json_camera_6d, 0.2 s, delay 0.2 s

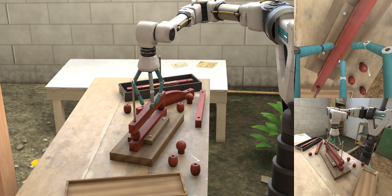R 12 22 1842, 4 92 39, 93 11 -34, 46, tips 0 -31 198, 25 14 198, -25 15 198. Base. Camera 1612, -4 -92 -39
{"arm": {"position": [0.012, 0.022, 1.842], "rotation": [0.360, -0.376, 0.854, 0.932, 0.110, -0.345], "gripper": 0.046, "thumb": [0.000, -0.031, 0.198], "index": [0.025, 0.014, 0.198], "middle": [-0.025, 0.015, 0.198]}, "base": [0.000, 0.000, 0.000]}

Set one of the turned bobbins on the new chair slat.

{"arm": {"position": [0.016, -0.080, 1.815], "rotation": [0.359, -0.377, 0.854, 0.932, 0.108, -0.345], "gripper": 0.056, "thumb": [0.000, -0.034, 0.200], "index": [0.030, 0.017, 0.199], "middle": [-0.030, 0.017, 0.199]}, "base": [0.000, 0.000, 0.000]}
